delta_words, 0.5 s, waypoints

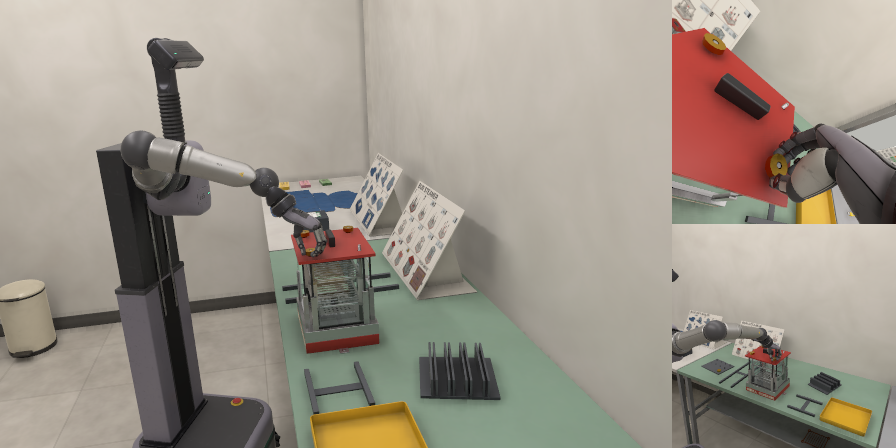R -91 459 1287, 0 100 0, 98 0 -21, 18, tips 5 26 103, 19 55 105, 4 56 105, -10 52 102. Base. Camera 1503, -2 29 96, 100 6 0

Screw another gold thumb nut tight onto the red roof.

R right 1 up 8 away 1 tipaway 0 open 8t499495499i501505500m500505500r500505500 B500500500
